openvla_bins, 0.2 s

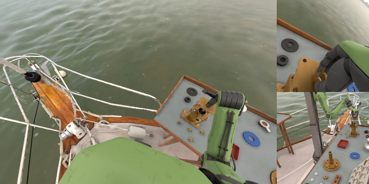R 440 75 566, 4 56 83, 79 -52 31, 21, tips 16 28 124, 23 64 125, 5 64 126, -10 42 56. Base. Camera 772, 0 -55 -83

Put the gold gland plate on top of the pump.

129 136 133 129 128 131 15 128 128 128 128 128 128 128 128 128 128 128 128 128 128 128
